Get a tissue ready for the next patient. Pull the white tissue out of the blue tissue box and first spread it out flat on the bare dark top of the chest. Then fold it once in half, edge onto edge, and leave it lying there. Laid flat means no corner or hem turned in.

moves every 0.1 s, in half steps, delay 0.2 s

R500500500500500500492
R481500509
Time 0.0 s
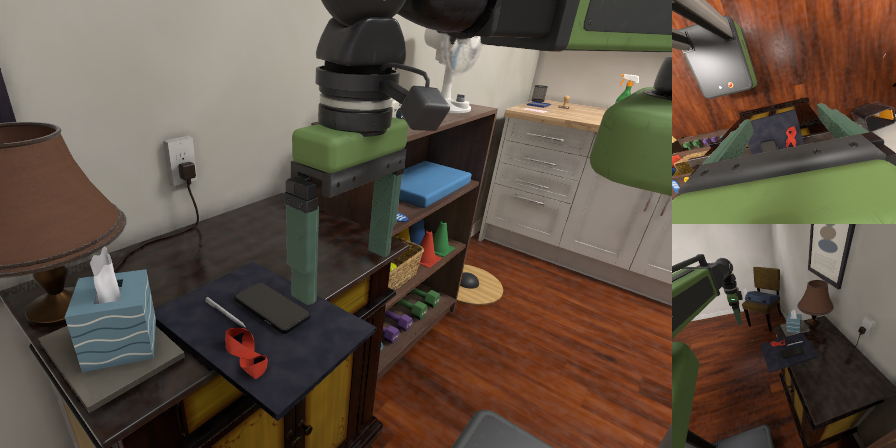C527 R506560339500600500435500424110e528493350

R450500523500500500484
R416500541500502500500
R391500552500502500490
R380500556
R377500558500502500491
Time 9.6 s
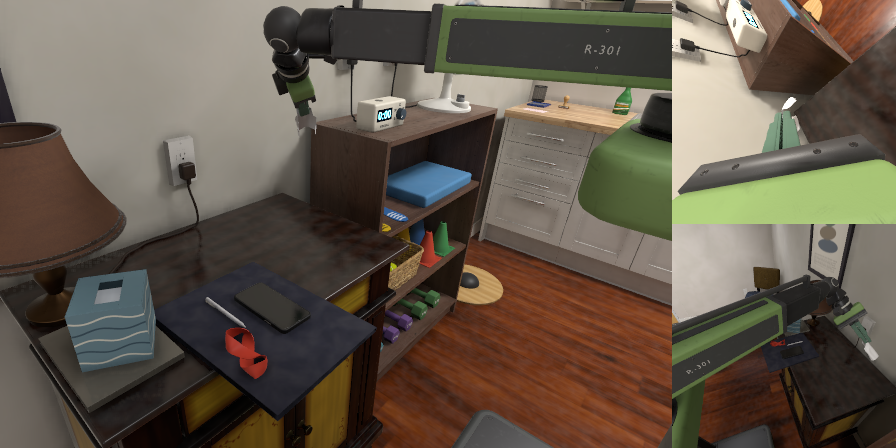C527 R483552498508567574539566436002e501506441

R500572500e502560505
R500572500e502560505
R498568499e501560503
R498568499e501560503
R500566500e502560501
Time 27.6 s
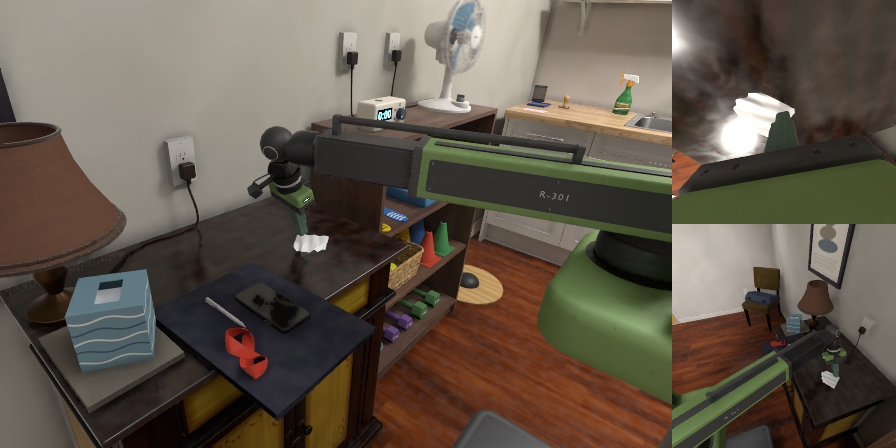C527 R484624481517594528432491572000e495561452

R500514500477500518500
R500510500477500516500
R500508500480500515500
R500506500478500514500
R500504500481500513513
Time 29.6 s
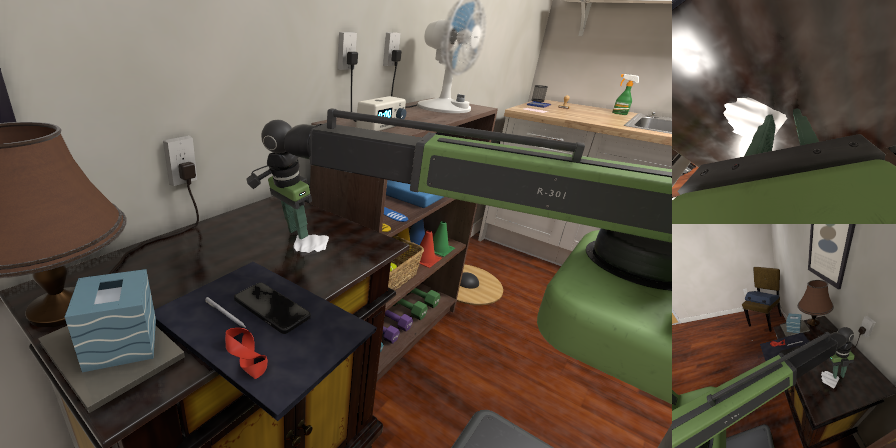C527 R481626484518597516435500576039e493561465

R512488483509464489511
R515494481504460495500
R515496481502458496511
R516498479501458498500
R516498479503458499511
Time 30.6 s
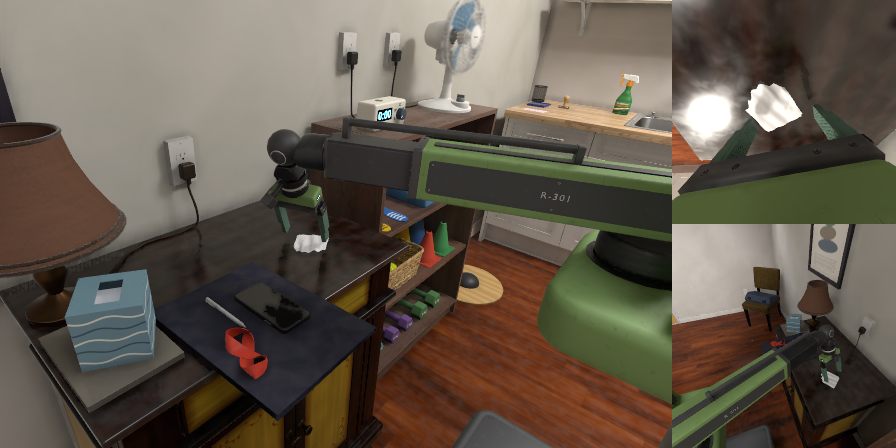C527 R486623477513593535406500535097e500561446

R511498485503470499500
R509498491501478498500
R504500495
R502500496500494500500
R501500498
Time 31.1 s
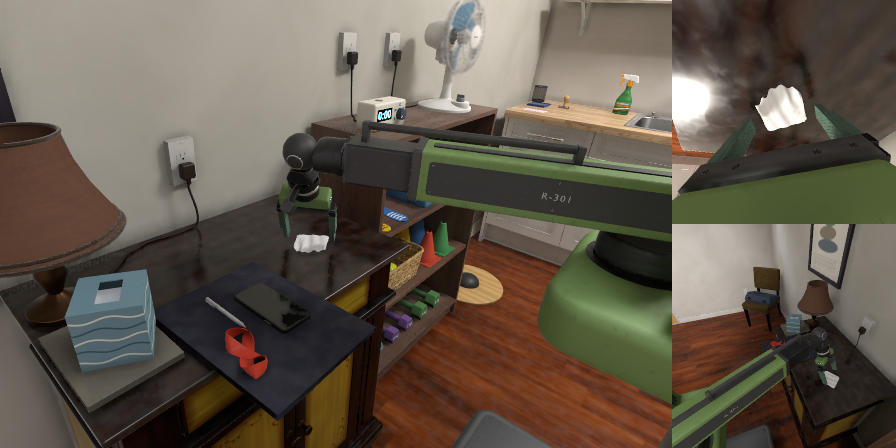C527 R489623474505592539401500512103e509561441

hold
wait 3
R500502500
hold
hold
hold
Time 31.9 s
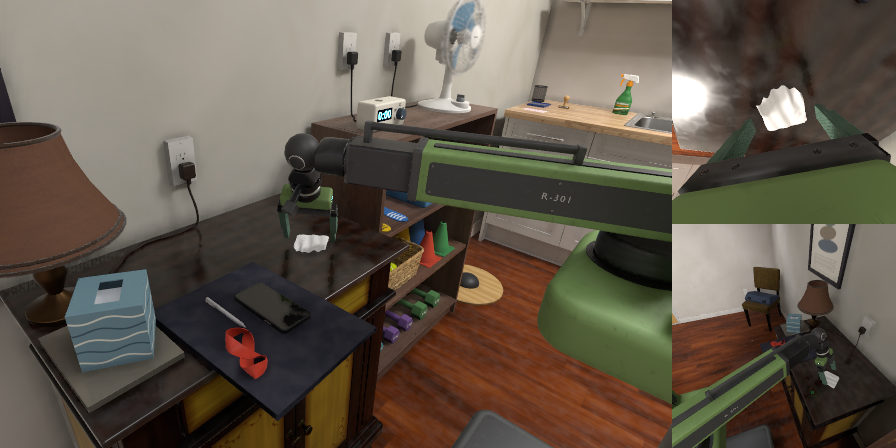C527 R489623474504592539401500511103e510561440

R495496506505512504476
R492494514507524508460
R486492520510536511460
R484494521508540510460
R484494521508540510465
R485496519505540509463
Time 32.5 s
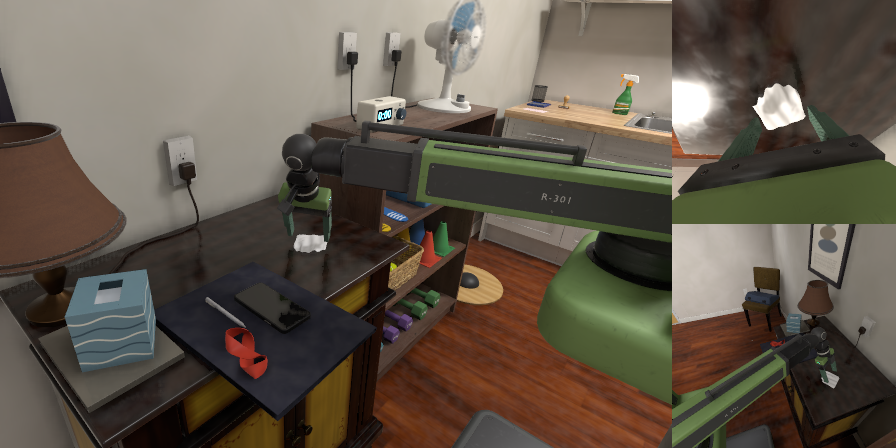C527 R488622475505591541402496521073e508561440

R486500520503540508500
R486502520499542508479
R486506522497542507500
R485508519493540506492
R487514518486536507500
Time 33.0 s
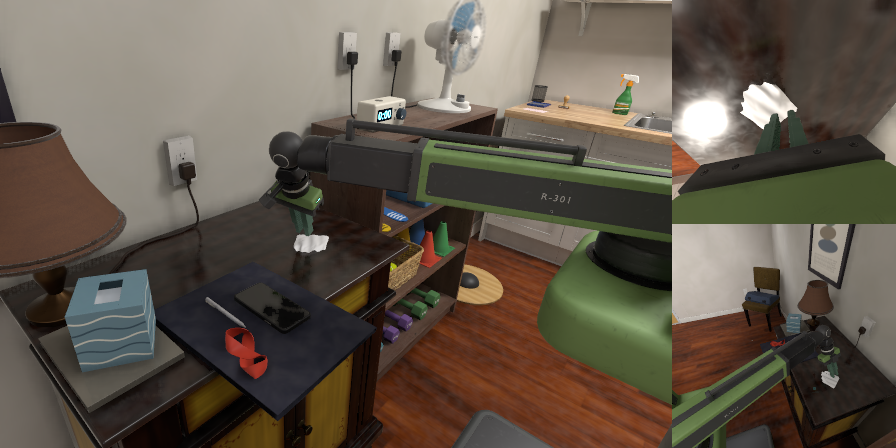C527 R485622480512590541413490548008e501561444

R489518515481530509500
R493522510475520511500
R496522505472510514500
R497518501474502514500
R500514500476500513500
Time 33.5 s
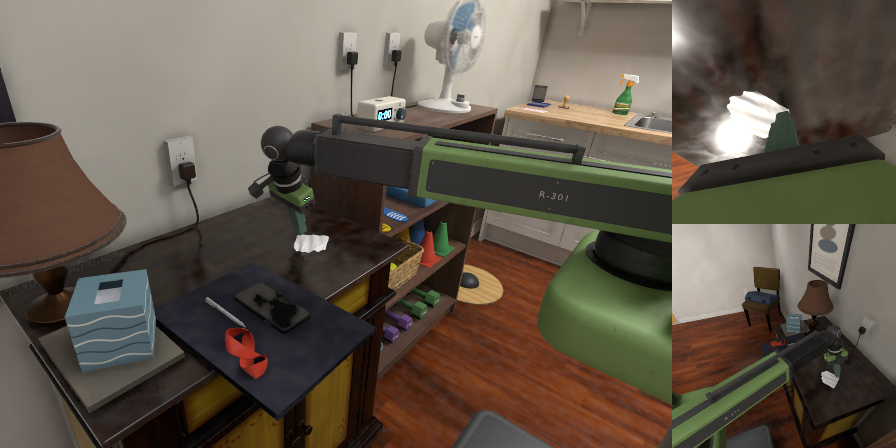C527 R483624483516594529427491568000e495561455

R500512500476500513500
R500510500476500515500
R500508500476500515500
R500506500476500515513
R501504498482500510500
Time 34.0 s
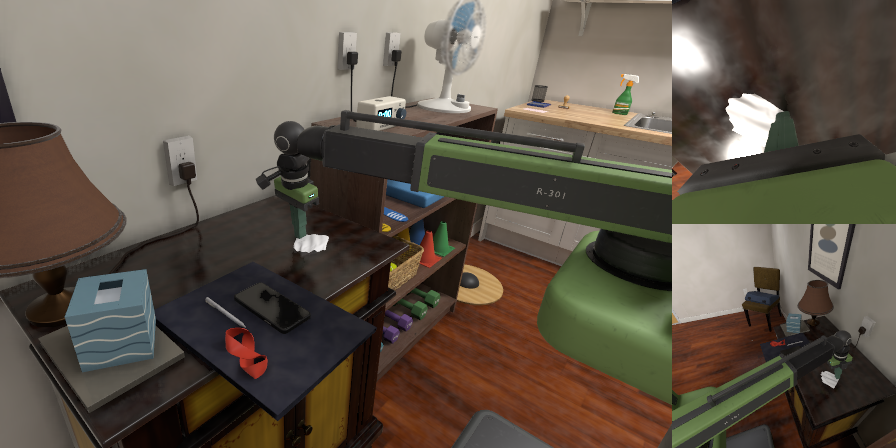C527 R482628483505599510429497570000e502561466

R504504495489500506517
hold
R504504495500500500506
hold
R502502496500500500507
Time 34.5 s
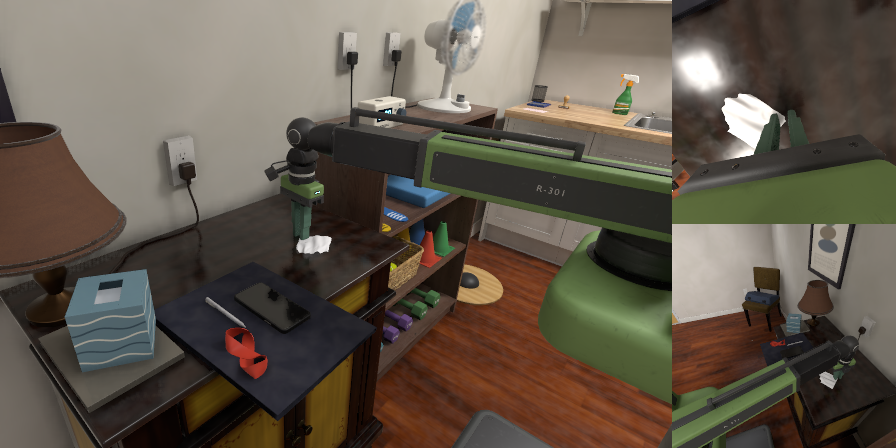C527 R483628483499600500429499570016e505561471

hold
R501502498500500500508
R498502499
R497502501503500499500
R497502501510500493500
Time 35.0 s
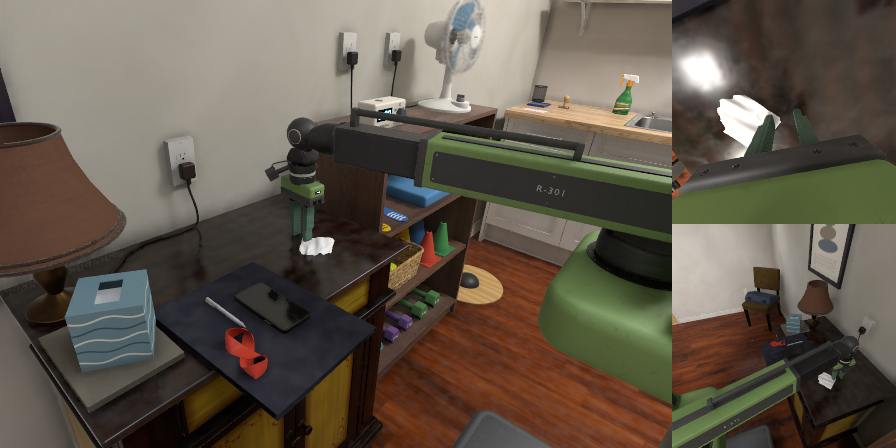C527 R483628483500600499429500570034e505561471

R497500501515500487500
R497498501521500483500
R497496501522498479500
R499490502529500476500
R500482500532498473514
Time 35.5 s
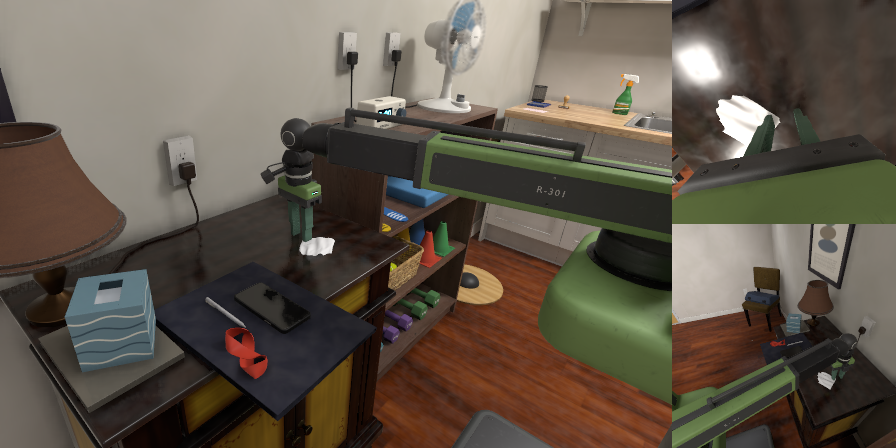C527 R483628483506600504429501570035e501561468

R503476497531492475500
R507474490525484478520
R511480485518472484500
R515486482511464490512
R518492480507458494500
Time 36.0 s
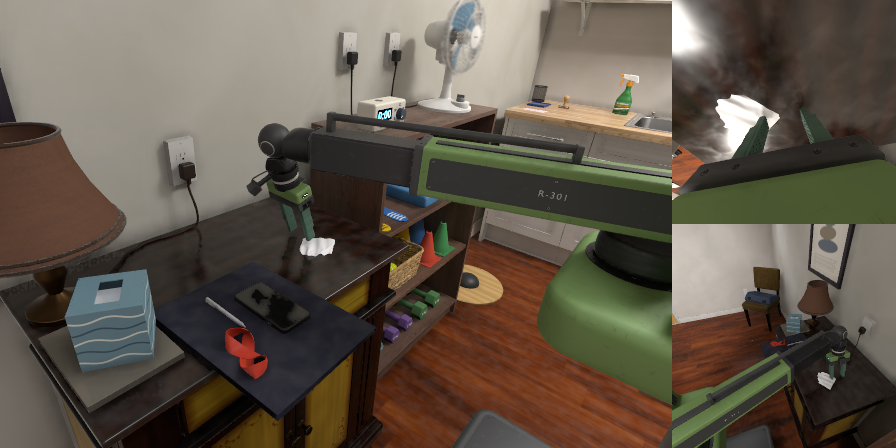C527 R483625482521595523426500568063e492561457

R519496478503456497511
R520498476503456499500
R520498476503454499511
R520498476503454499500
R519498478503456499506
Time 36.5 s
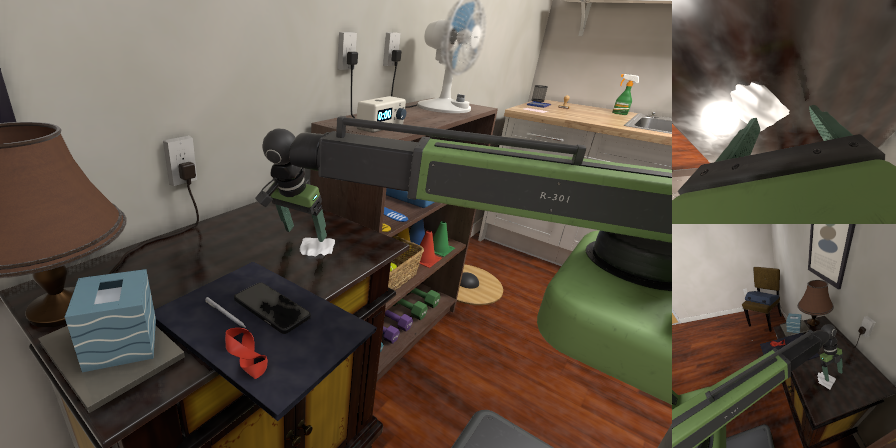C527 R487623478516592535409500542093e501561445

R515500481502460501500
R512500483500468500500
R508500488500478500500
hold
hold
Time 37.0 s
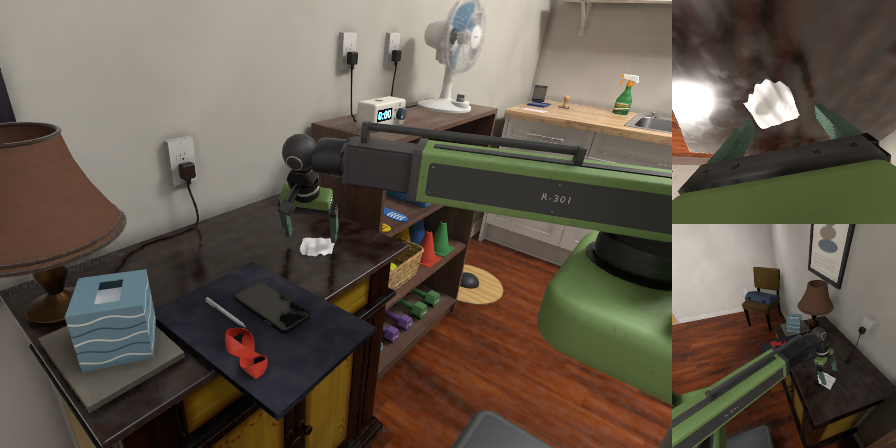C527 R490623474507592539401500517103e510561440

hold
hold
R500498500500500500500
R503498499500498500500
hold
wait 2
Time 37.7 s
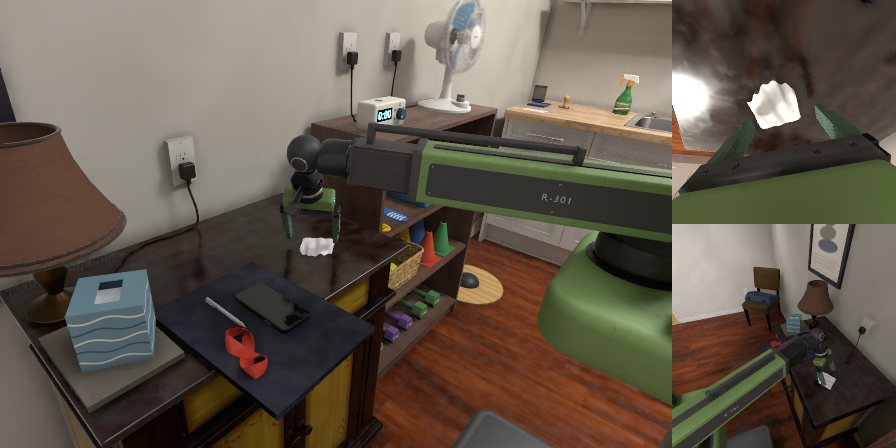C527 R491623473505592540401500512103e511561439

hold
R510508492493500501500
R523514484484500502500
R523520484475500502500
R515522491470500504500
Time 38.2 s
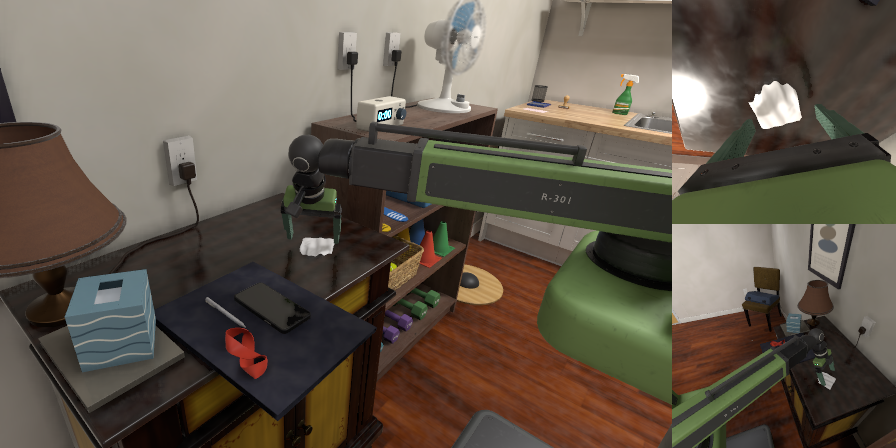C527 R492623472504593537401500511103e513561439

R505522498465500504500
R500520500463500505500
R500516500458500505500
R500510500458500505500
R500504500468500503500
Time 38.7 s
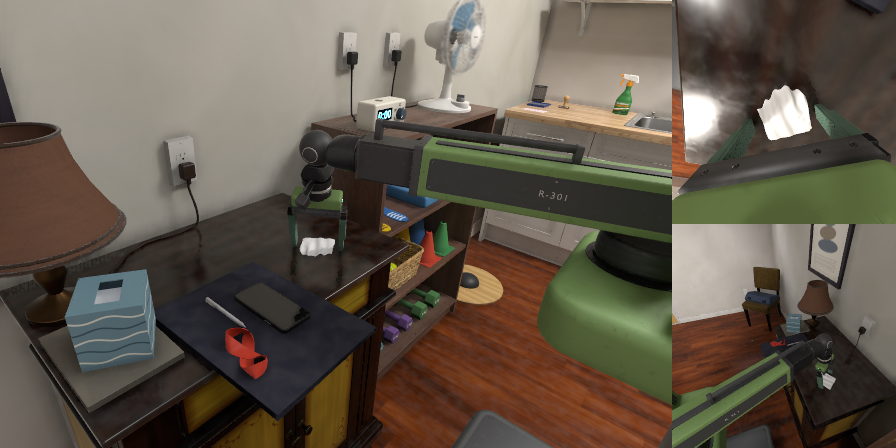C527 R494627471502598517401500511103e516561448

R500504500481500503500
hold
hold
hold
hold
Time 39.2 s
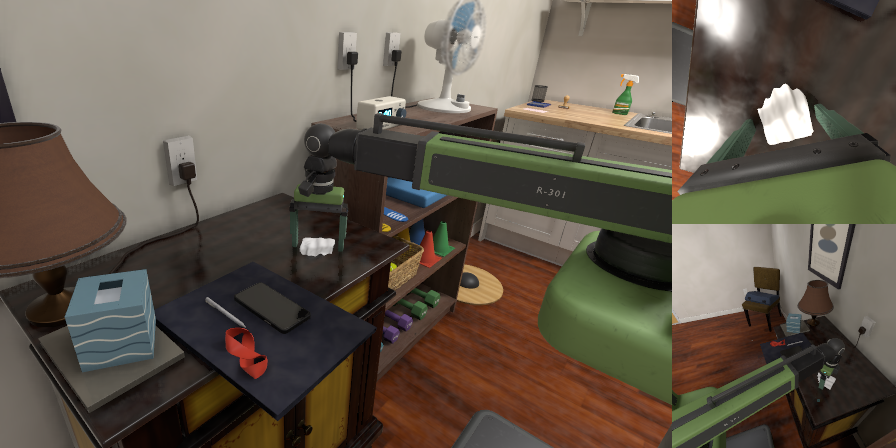C527 R494628471500600500401500511103e516561460

R500500500
hold
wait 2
R500500500500500500489
hold
hold
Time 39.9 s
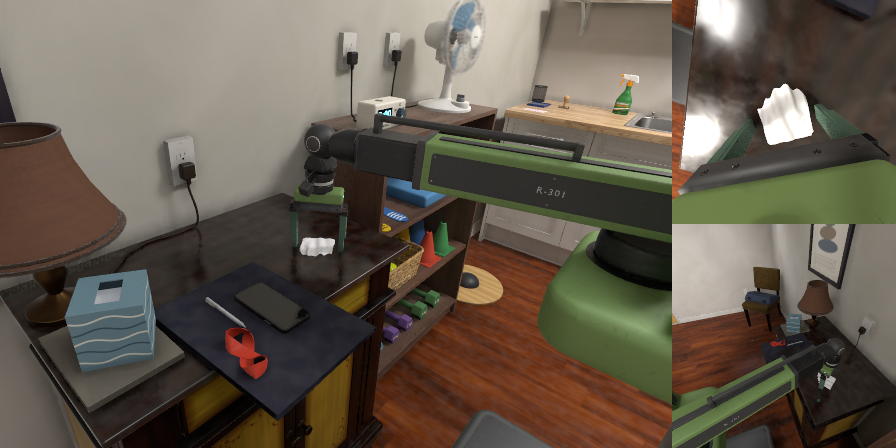C527 R494628471500600500401500511103e516561460

hold
R497500501500500500488
hold
R498500499500500500490
R498500499500500500490
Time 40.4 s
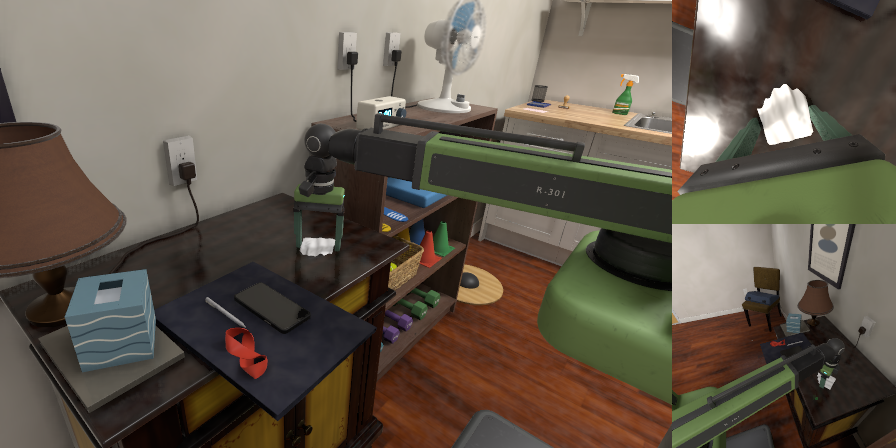C527 R494628471500600500401500511079e516561460

R500500500500500500497
hold
hold
hold
R500500500500500500490
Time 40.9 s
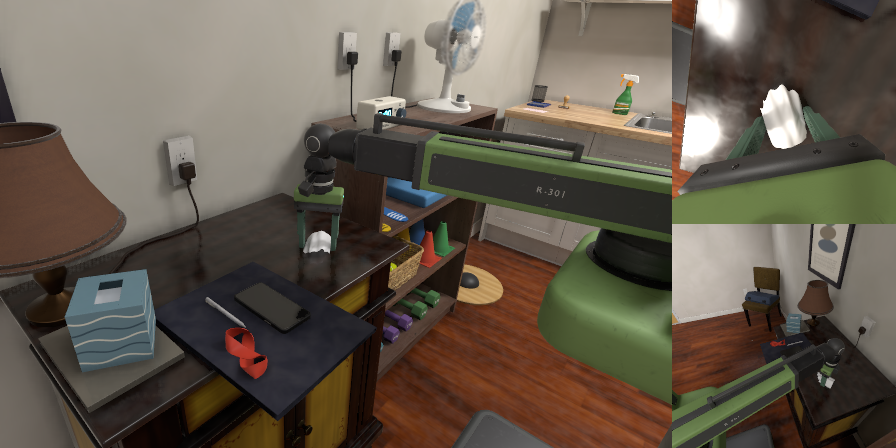C527 R494628471500600500401500511066e516561460

hold
hold
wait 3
R500500500500500500490
R500500500500500500490
R500500500500500500496
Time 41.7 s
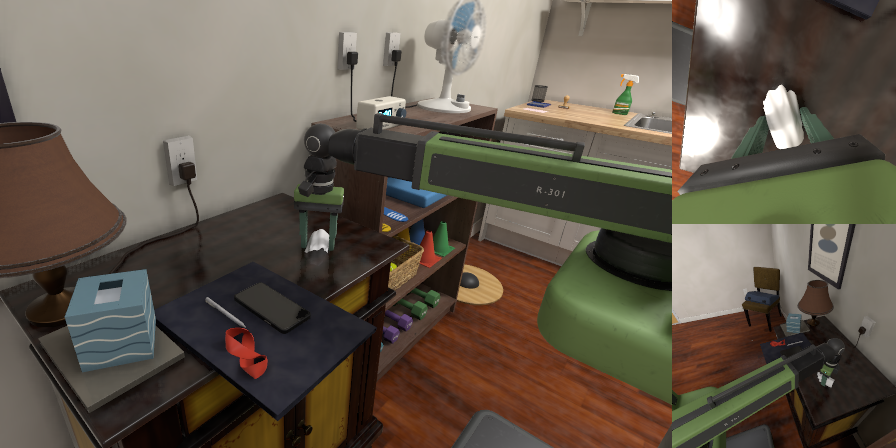C527 R494628471500600500401500511057e516561460

hold
hold
hold
R500500500500500500490
R500500500500500500490
R498500499500500500497
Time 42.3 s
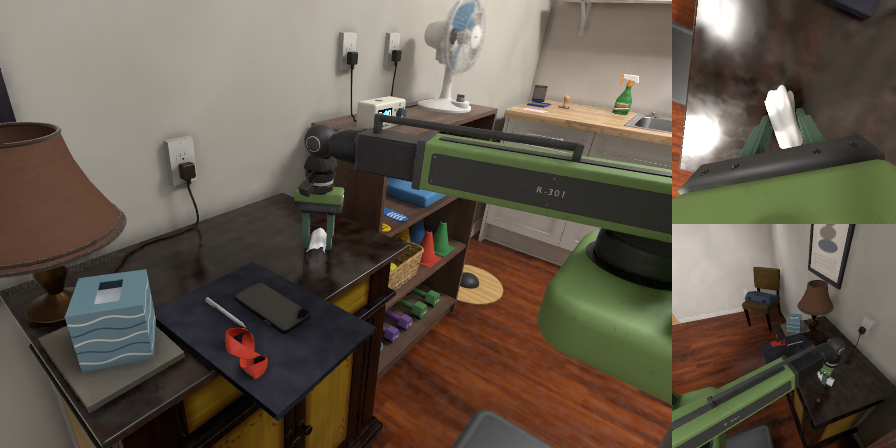C527 R494628471500600500401500511043e516561459

hold
hold
hold
R500500500500500500490
R500500500500500500490
R499500502500500500497
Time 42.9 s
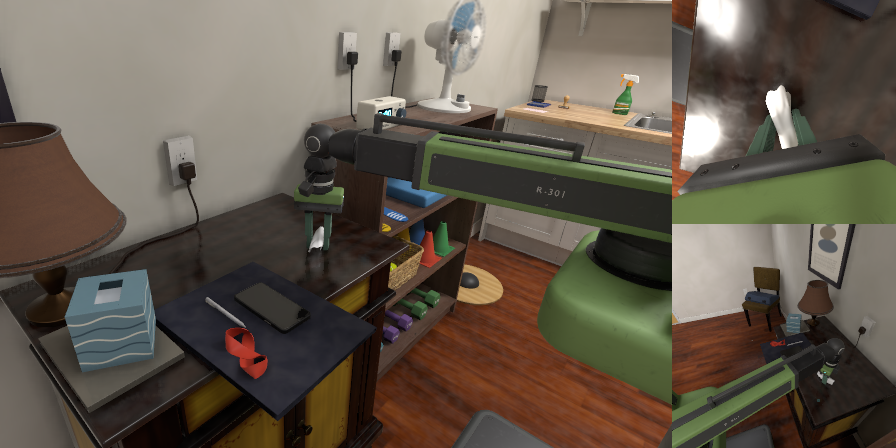C527 R494628471500600500401500511023e516561459

hold
R499500502500500500497
hold
hold
hold
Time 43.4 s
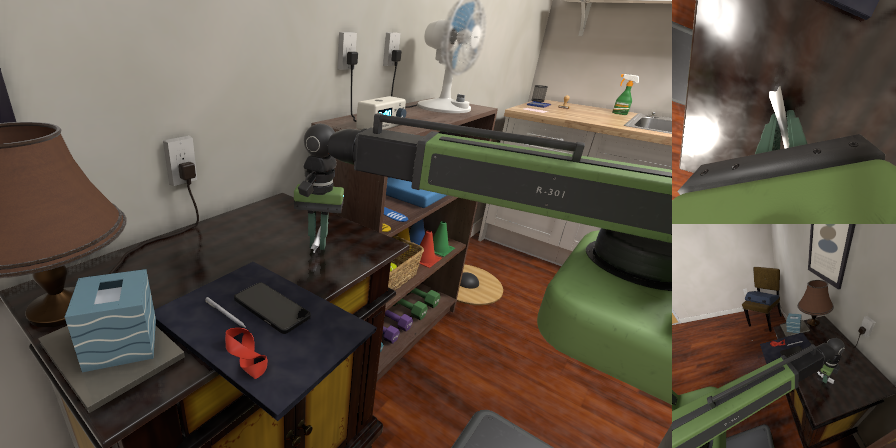C527 R494628471500600500401500511014e516561459

R500500500500500500493
R500500500500500500493
R500500500500500500495
hold
hold
hold
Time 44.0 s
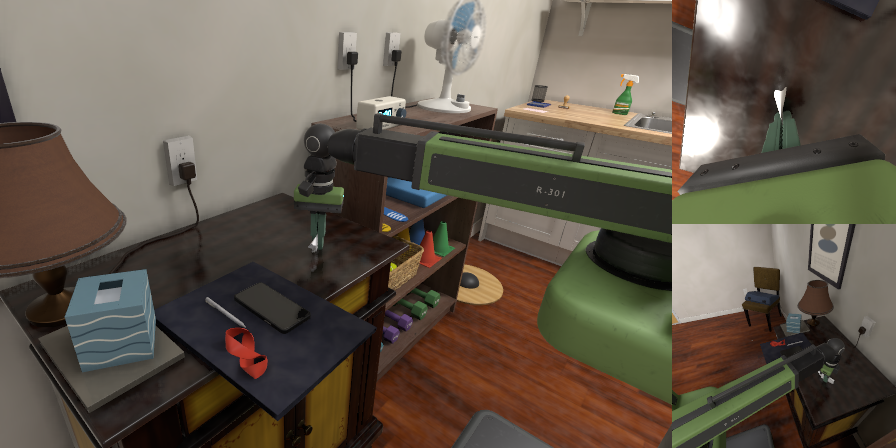C527 R494628471500600500401500511002e516561459

R500500500500500496500
R500498500498500484500
R500496500496500474500
R500494500497500468500
R500492500502500472511
R497492501511500481500
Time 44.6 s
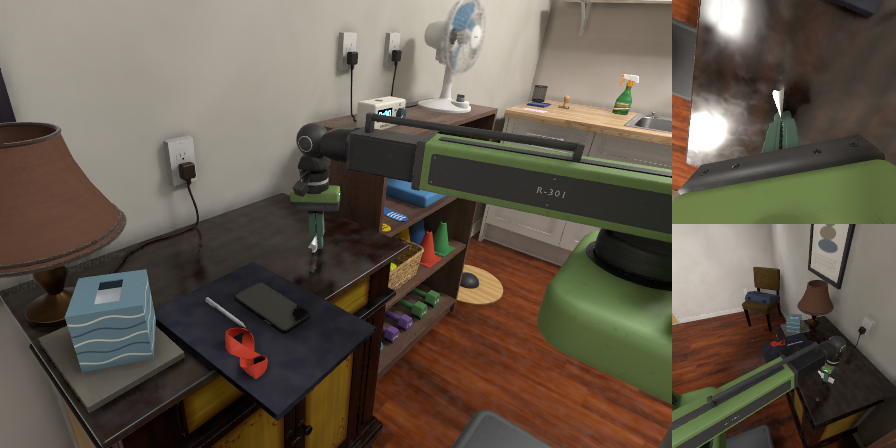C527 R494628471509600499401509511002e512561460

R495492502521498488523
R491492500527498493500
R485492500530498496512
R484490502528498497500
R484488502527498499512
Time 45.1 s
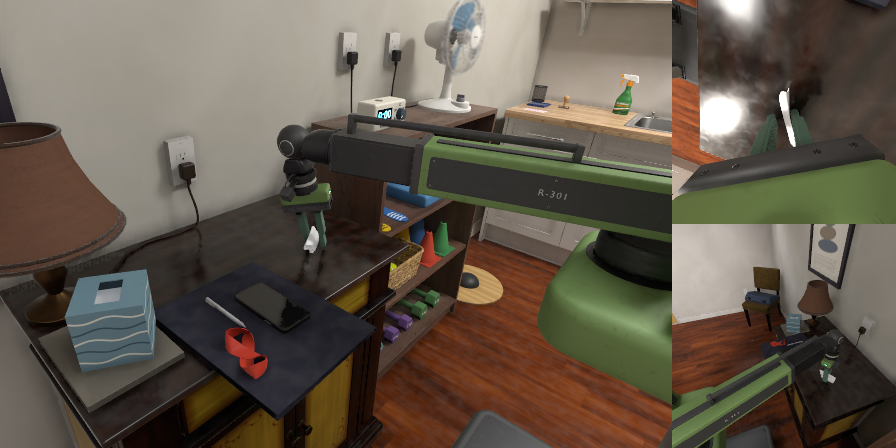C527 R493626471520597509403519512032e503561456

R485488504526496501500
R485486504525496503511
R485486504526496505500
R485484504526496510510
R488484503527496514500
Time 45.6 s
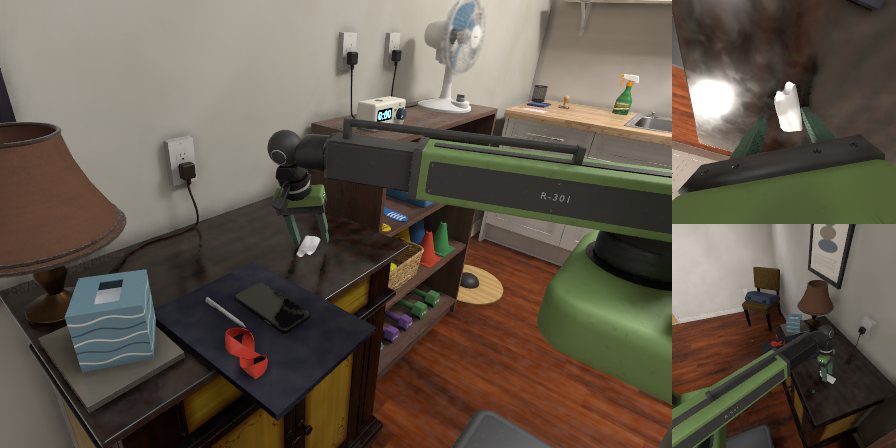C527 R490624471520594528402517514060e500561446

R491482500525494518500
R495482498524494520500
R497484497519494517500
R497488497512496512500
R499494497
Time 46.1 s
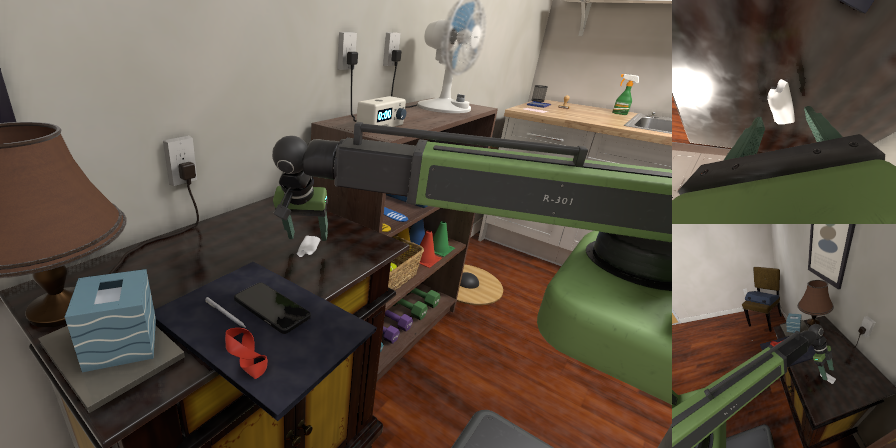C527 R488621472509589544401504512070e505561436

hold
R500498500502500501500
hold
hold
hold
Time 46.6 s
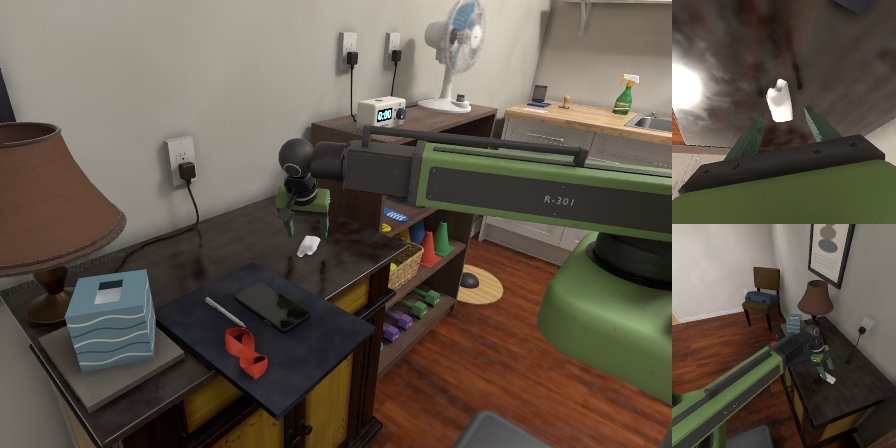C527 R488620471505587548401500511070e509561433

R499502487498506499462
R499504473497510501460
R498508462493512501460
R498512462488512501460
R497518472484508502471
R498520486479504504500
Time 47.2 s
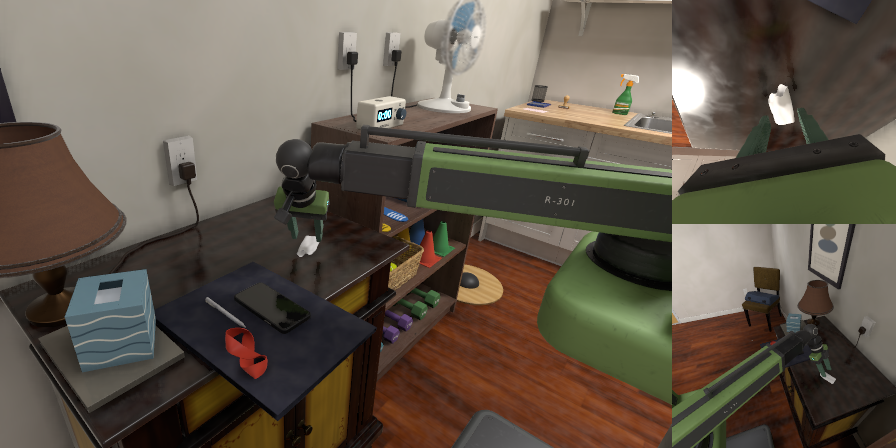C527 R488620468507588547401500515041e507561431

R497522497476502504500
R497522501473500505500
R497522501472500505500
R497520501471500506500
R497516501472500505500
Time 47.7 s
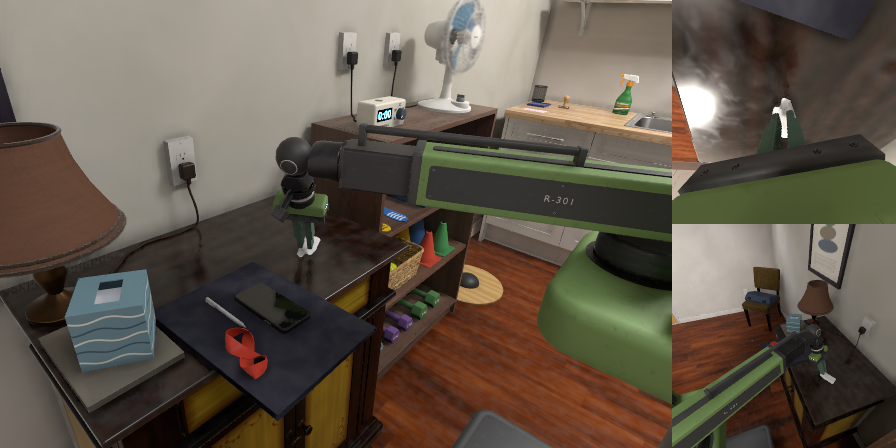C527 R487624465506594534402500519012e507561435

R497512501473500505500
R499510502473500505500
R500508500473500505500
R500506500473500505500
R500504500476500504500
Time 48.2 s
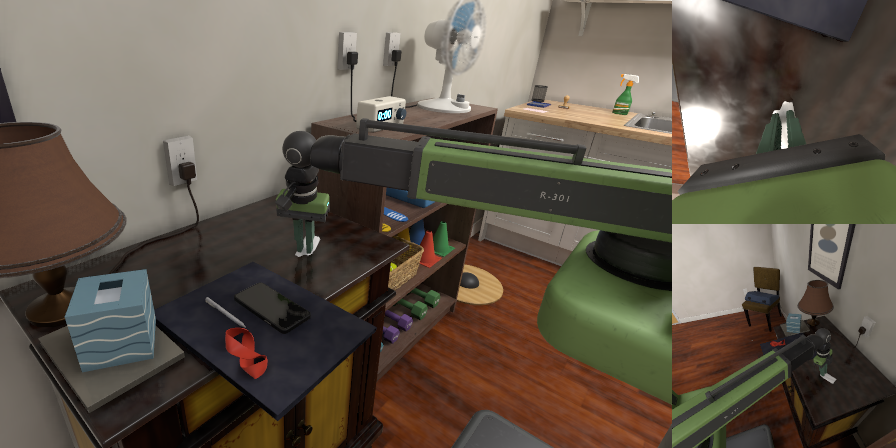C527 R487627465503599515402500519012e508561446

R500504500493500501500
R500500500512500497500
R500496500527500493500
R500492500535500492500
R500486500536500492500
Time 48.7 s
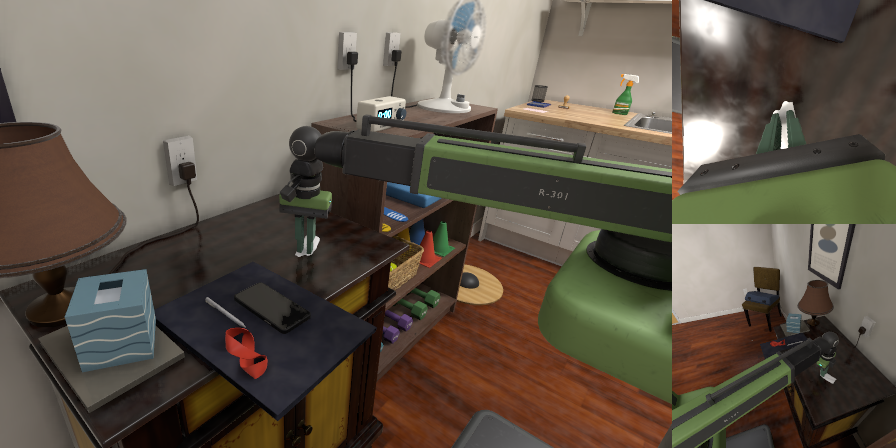C527 R487628465500600507402499519012e509561450

R501482503538500493500
R503476512536500494500
R507476527531500494500
R511482549522500495500
R515490564
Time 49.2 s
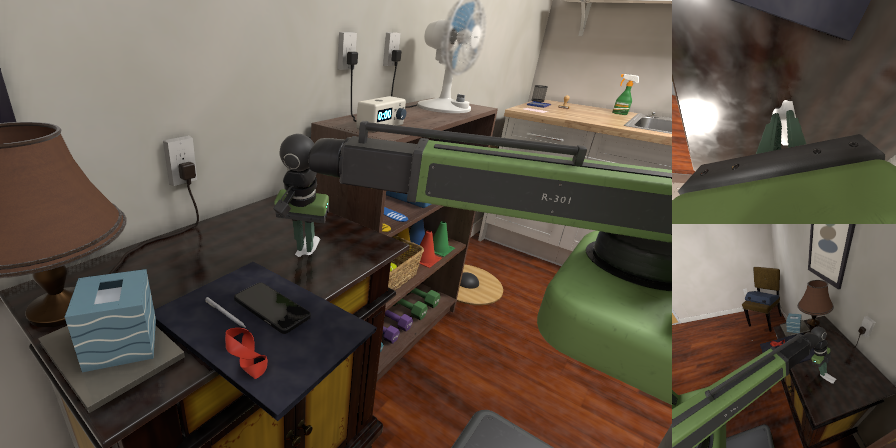C527 R487625465505596528402500519012e507561439

R514502566498500499500
R510510555486500502500
R506516536478500505500
R501518518473500505500
R499518506471500506500
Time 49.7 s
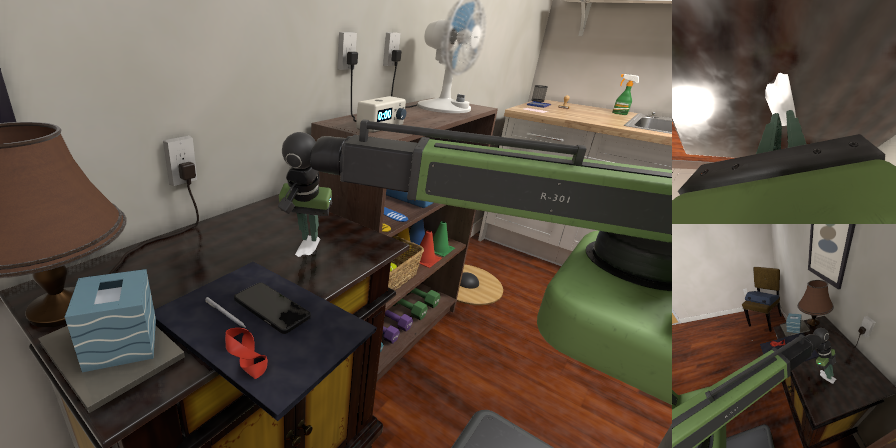C527 R489624476507594534402500519012e508561445

R497516501471500506500
R497512501472500505500
R499508502473500505500
R500506500473500505500
R500504500476500504500
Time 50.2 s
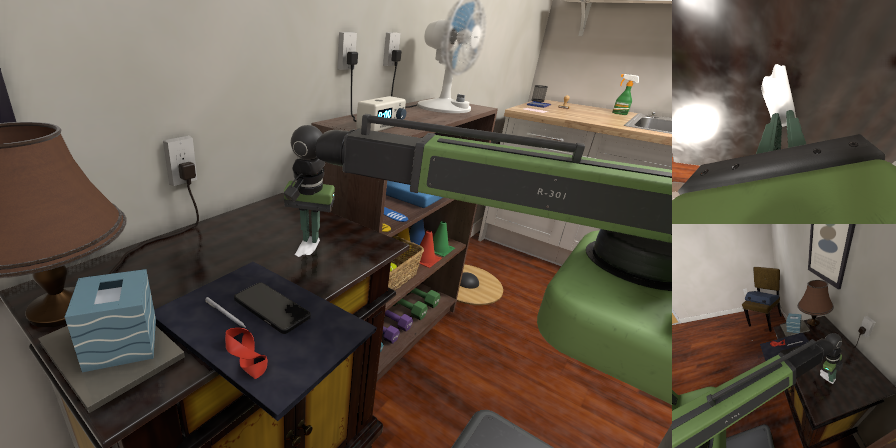C527 R489627478503599516402500519012e510561457

R500504500491500500500
R500500500510500498500
R500498500525500494500
R500494500534500493500
R500488500536500492500
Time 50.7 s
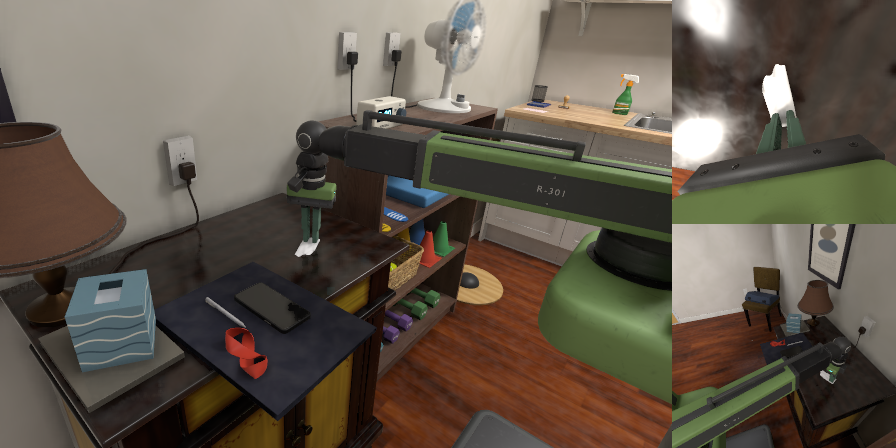C527 R489628478501600506402499519012e511561462

R500482500536500492523
R498476495538500493500
R498470486538500493540
R496470470536500494540
R493470457531500494535
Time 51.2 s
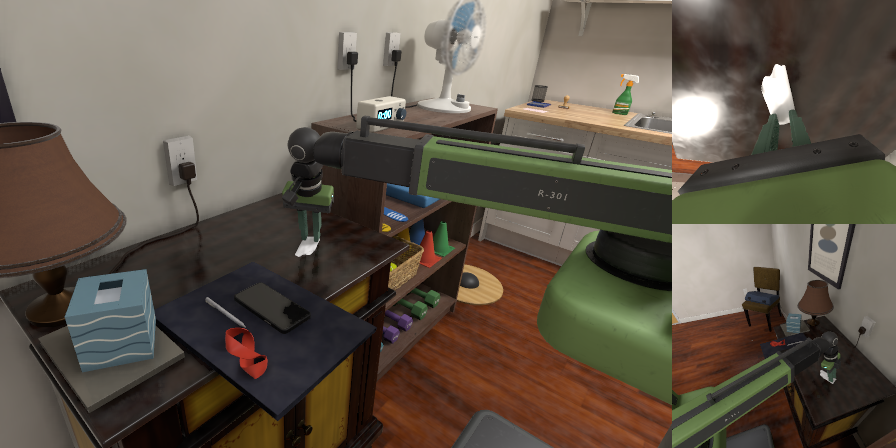C527 R489626478505596527402500519027e509561451

R494476460521500496500
R495484472512500497500
hold
hold
hold
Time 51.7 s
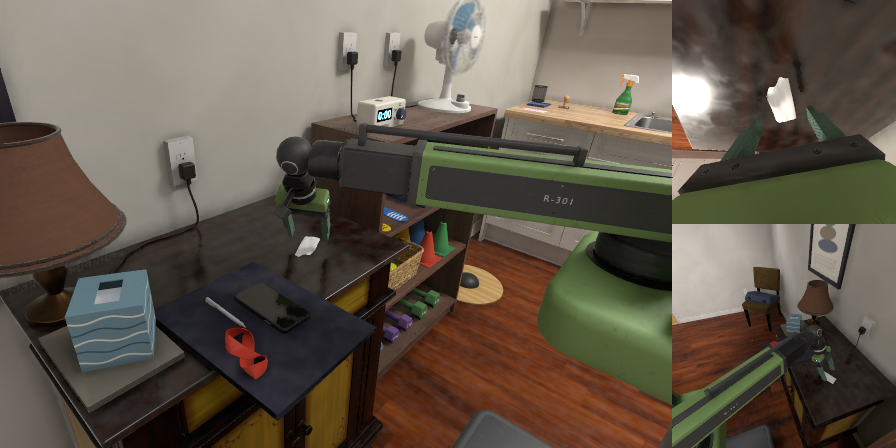C527 R488620472508589546402500519076e507561435

hold
R500496500
R500486500e503486499
R500470500e501470498
R500452500e502456496
R500434500e501446494
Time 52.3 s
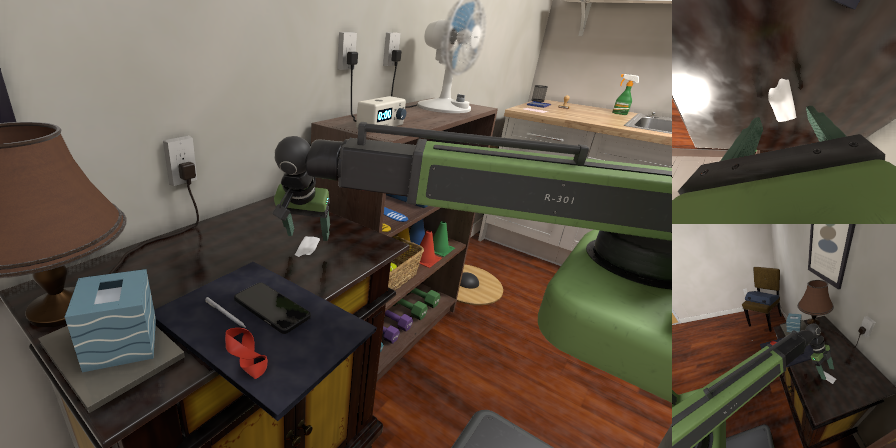C527 R488619471509588546402500519076e507560434

R500428500e500440491
R500426500e500440491
R500428500e501440494
R500432500e501440498
R500430500e501440498
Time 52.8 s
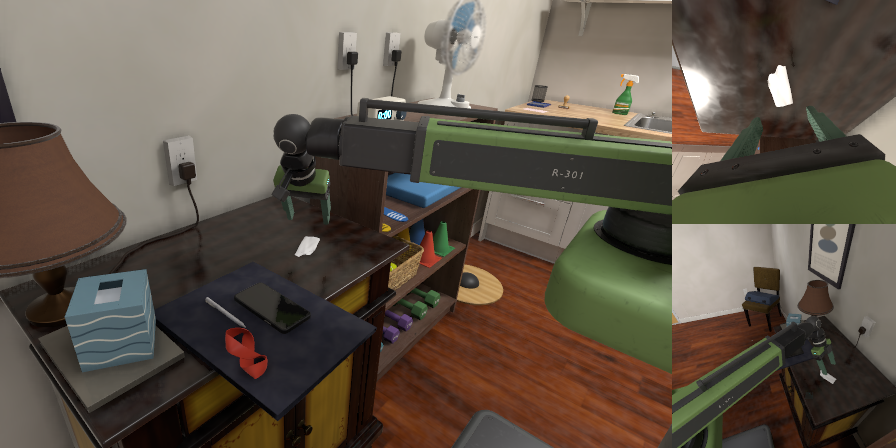C527 R488607471509587548402500519076e506550433

R500432500e501440498
R500440500e503440503
R500454500e503450508
hold
hold
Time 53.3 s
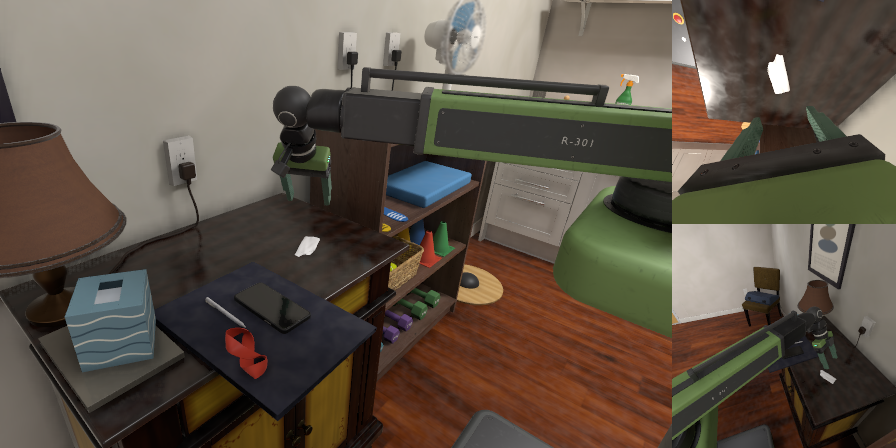C527 R488595471509588547402500519076e506537433

hold
hold
hold
hold
hold
